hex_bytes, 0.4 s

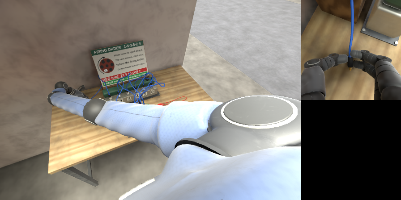R -501 866 709, 33 90 28, 66 -1 -75, 7, tips 0 -18 159, 15 7 160, -15 15 160. Base. Head -38 50. Camera 899, 0 77 64, 100 0 0

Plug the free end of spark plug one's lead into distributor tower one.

81E8027B4800800800FFF8007E681080081580A800810802800800800800800
